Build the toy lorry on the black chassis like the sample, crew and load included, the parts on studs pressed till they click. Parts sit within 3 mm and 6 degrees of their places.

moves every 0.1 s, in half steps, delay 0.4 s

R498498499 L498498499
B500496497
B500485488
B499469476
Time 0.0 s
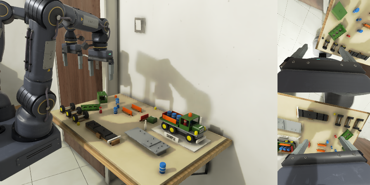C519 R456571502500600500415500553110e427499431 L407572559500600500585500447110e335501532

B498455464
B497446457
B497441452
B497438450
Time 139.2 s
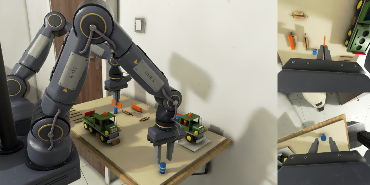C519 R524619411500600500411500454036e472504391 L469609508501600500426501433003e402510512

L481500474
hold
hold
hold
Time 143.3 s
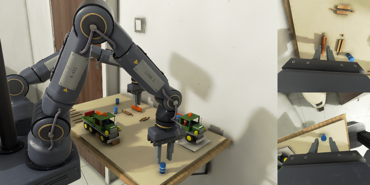C519 R524619411500600501411500454036e472504390 L500624546500600500426500433018e427543524

hold
L497502501
L493510503500498500500
L493514503
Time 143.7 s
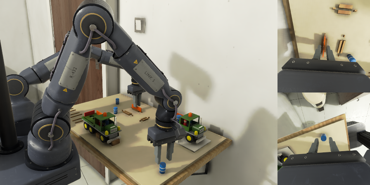C519 R524619411500600500411500454036e472504390 L500624546500600500426500432018e427543524

L494516501
L497512501500500500482
hold
hold
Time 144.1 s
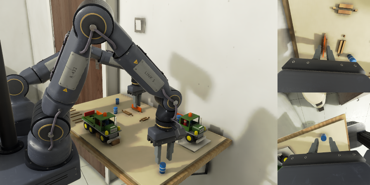C519 R524619411500600500411500454036e472504390 L499626546500600500427500432018e427544525

hold
hold
hold
L497488501
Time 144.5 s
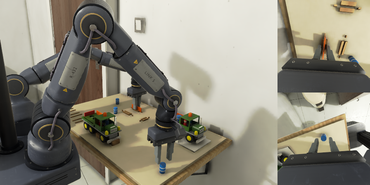C519 R524619411500600500411500454036e472504390 L499628546500600500427500432015e428545525

L497470501
L492438490
L480404475
L459390453
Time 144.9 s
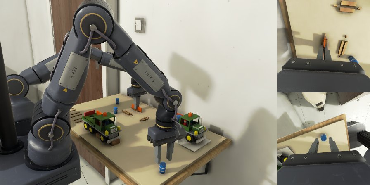C519 R524619411500600500411500454036e472504390 L499628546500600500427500432003e427544525

L437398427
L421428407
L414460396500502500500
L413488398
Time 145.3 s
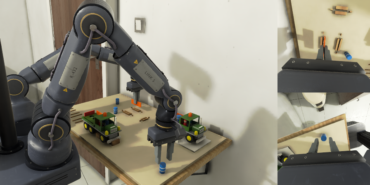C519 R524619411500600500411500454036e472504390 L495611542501600500427501432003e421532522

L413498395
L411500394
L412500397
L413500398499502502500
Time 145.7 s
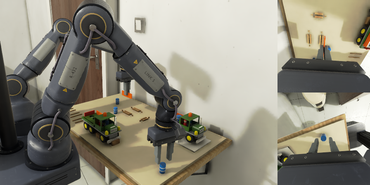C519 R524619411500600500411500454036e472504390 L479601522501600501426501433003e406514516

L413500398
L417506400
L421516407
L437530427
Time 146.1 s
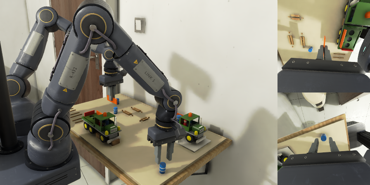C519 R524619411500600500411500454036e472504391 L462601500501600501426501433003e393504509

L461540456
L484536480
L494518494
hold
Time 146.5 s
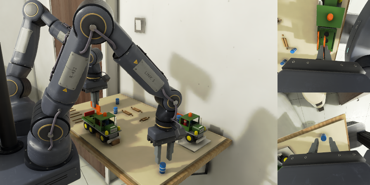C519 R524619411500600500411500454036e472504391 L448603483500600501426501433003e386500503

hold
hold
hold
hold
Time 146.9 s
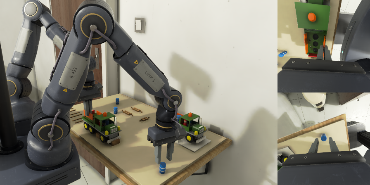C519 R524619411500600500411500454036e472504391 L445609479500600500426500433003e389501502

hold
L497510501
L497520501499500497500
L497522501
L498518499
L498516499
